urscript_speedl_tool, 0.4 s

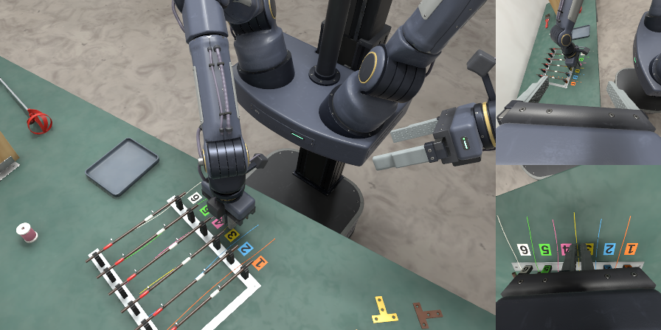R -35 752 431, 0 100 0, 73 0 -68, 8. L 228 454 392, -77 61 21, 51 37 78, 110. Camera 1579, 1 79 62, 100 -1 0

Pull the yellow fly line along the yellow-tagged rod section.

speedl(in_tool([0.003, -0.003, -0.001, 0.00, 0.00, 0.00]), a=5) # right
rq_move(234) # right
speedl(in_tool([0.000, 0.000, 0.000, 0.00, 0.00, 0.00]), a=5) # left
rq_move(0) # left
